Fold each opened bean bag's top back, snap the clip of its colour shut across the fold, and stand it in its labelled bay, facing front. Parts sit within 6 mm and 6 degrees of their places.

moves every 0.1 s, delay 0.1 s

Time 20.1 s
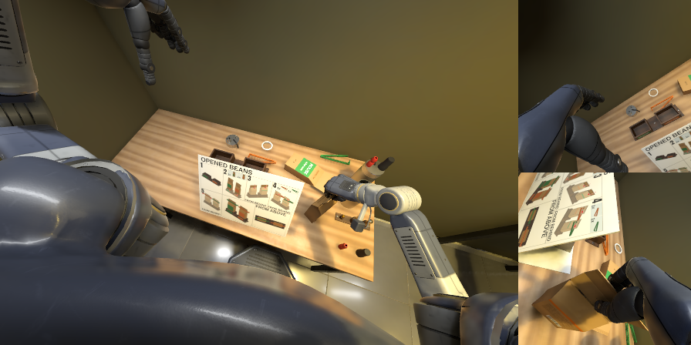C561 R566649310512598513427500568000t515539625i521553626m504551625r488551622l472553609e600612214 L454546340500600500470500405096t515512623i521394624m504394625r488393622l472396602e393551306 E517561

R500497499t505536480i497476488m501491495
R500492499i497476488m501491495r501494497
R500484499r502493496
R500477499m500490495
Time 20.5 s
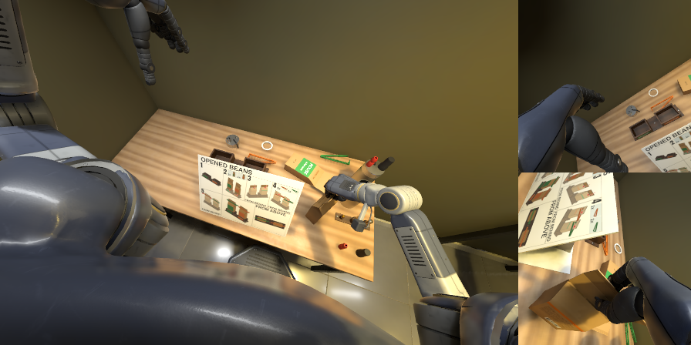C561 R566647310512598513427500568000t516541624i522552626m505550624r487548622l472549609e601611215 L454546340500600500470500405096t515512623i521394624m504394625r488393622l472396602e393551306 E517561

R499475501500497500500i497475487m500491495r501495497
R499477503500494500500
R498483507500490500500r500497498
R498491510500486500500
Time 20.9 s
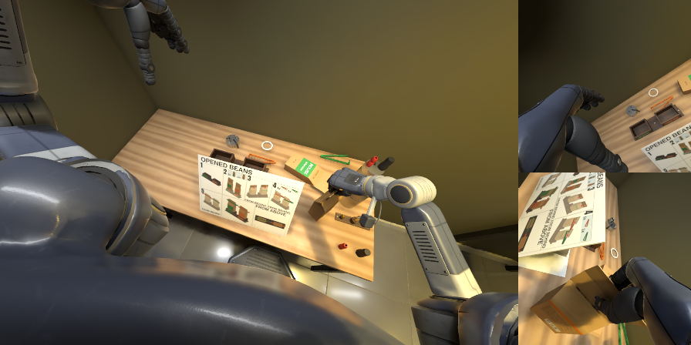C561 R566638311511598513423500563000t516541624i521552626m504549624r488546621l472549609e606608221 L454546340500600500470500405096t515512623i521394624m504394625r488393622l472396602e393551306 E517561

R497495512500483500500
R497496513500482500500
R497496513500482500500
R497496513501482500500
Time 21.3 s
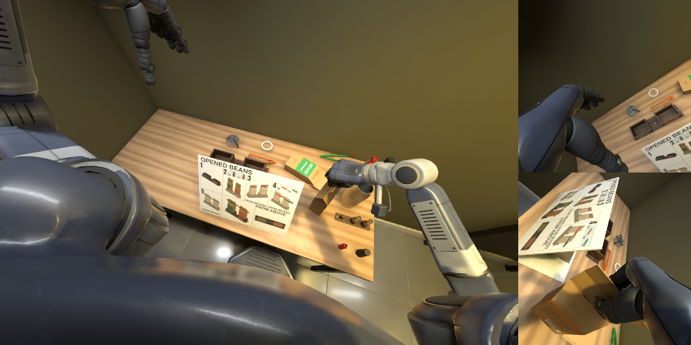C561 R565636317508599515409501541000t516541624i521552626m504549624r487546621l472549609e611603232 L454546340500600500470500405096t515512623i521394624m504394625r488393622l472396602e393551305 E517561

R497496513501482500500e507486528
R497497513500482500500e506485530
R498497513500482500500t503534481i497474487r501497499e503487530
R498497513500482500500e500488530
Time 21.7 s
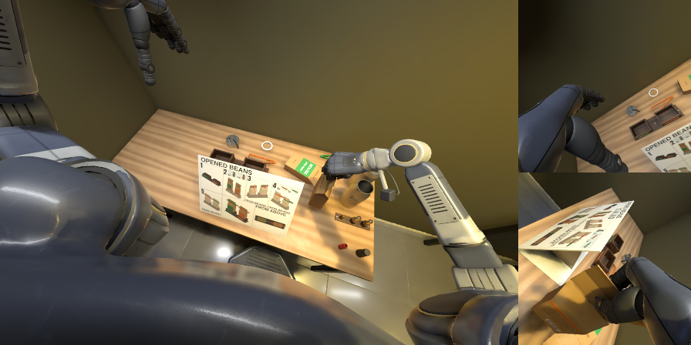C561 R563635324502598517401501511000t516541624i521552626m504549624r487546621l472549609e613597245 L454546340500600500470500405096t515512623i521394624m504394625r488393622l472396602e393551305 E517561

R497496513500482500500e498487531
R497496513500482500500e496487531
R497496513500482500500e495487531
R497496513500482500500e493486531
